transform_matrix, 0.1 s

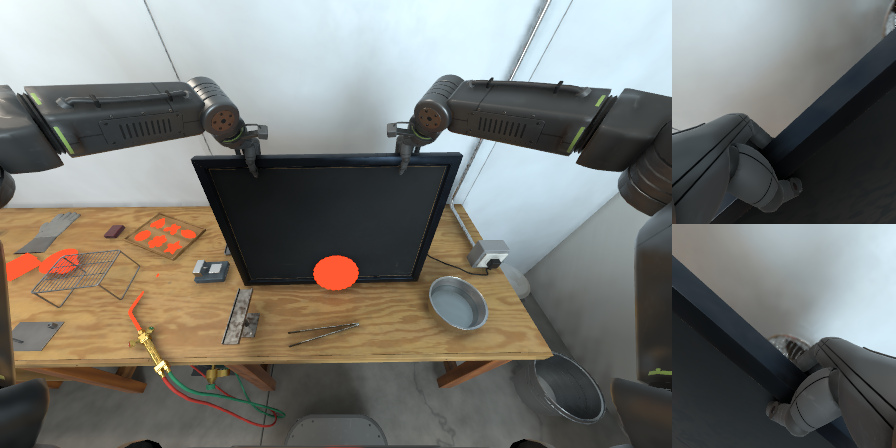R 648 -166 1252, -5 0 -100, 100 3 -5, 6, tips 13 27 103, 17 45 106, 2 46 105, -11 46 103, -23 50 92. L 639 203 1250, -6 0 -100, -100 -2 6, 6, tips 13 -27 103, 18 -45 106, 1 -45 105, -10 -45 103, -24 -49 92. Base. Head 0 46. Camera 140 0 1569, 69 0 -72, 0 -100 0
right matrix: -0.031 0.998 -0.050 0.648 0.999 0.032 0.003 -0.166 0.005 -0.050 -0.999 1.252; gripper: 0.006; thumb: 0.013 0.027 0.103; index: 0.017 0.045 0.106; middle: 0.002 0.046 0.105; ring: -0.011 0.046 0.103; little: -0.023 0.050 0.092
left matrix: 0.019 -0.998 -0.059 0.639 -1.000 -0.019 0.003 0.203 -0.004 0.059 -0.998 1.250; gripper: 0.006; thumb: 0.013 -0.027 0.103; index: 0.018 -0.045 0.106; middle: 0.001 -0.045 0.105; ring: -0.010 -0.045 0.103; little: -0.024 -0.049 0.092
base: 0.000 0.000 0.000
head: -0.001 0.799

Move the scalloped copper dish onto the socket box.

right matrix: -0.023 0.997 -0.076 0.647 1.000 0.023 -0.005 -0.166 -0.003 -0.076 -0.997 1.258; gripper: 0.000; thumb: 0.016 0.061 0.086; index: 0.016 0.023 0.094; middle: 0.004 0.036 0.100; ring: -0.009 0.037 0.098; little: -0.022 0.045 0.091
left matrix: 0.027 -0.997 -0.076 0.638 -1.000 -0.027 0.001 0.203 -0.003 0.076 -0.997 1.257; gripper: 0.000; thumb: 0.016 -0.061 0.086; index: 0.015 -0.020 0.093; middle: 0.004 -0.036 0.099; ring: -0.009 -0.035 0.097; little: -0.023 -0.046 0.091
head: -0.003 0.799
